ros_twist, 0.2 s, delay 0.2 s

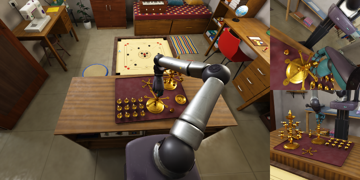R 487 -76 989, 1 -1 -100, -99 11 -1, 20, tips 14 29 124, 23 64 125, 5 63 125, -10 43 56, -22 42 51. Base. Head -6 54. Camera 16 146 1713, 58 -6 -82, -10 -100 0

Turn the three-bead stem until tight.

twist: {linear: {x: 0.000, y: 0.000, z: -0.003}, angular: {x: -0.02, y: 0.01, z: -2.02}}
gripper: {position: 0.005}
thumb: {thumb_x: 0.000, thumb_y: 0.000, thumb_z: 0.000}
index: {index_x: 0.000, index_y: 0.000, index_z: 0.000}
middle: {middle_x: 0.000, middle_y: 0.000, middle_z: 0.000}
ring: {ring_x: 0.000, ring_y: 0.000, ring_z: 0.000}
little: {little_x: 0.000, little_y: 0.000, little_z: 0.000}
cmd_vel: {linear: {x: 0.000, y: 0.000}, angular: {z: 0.00}}
head: {pan: 0.00, tilt: 0.00}
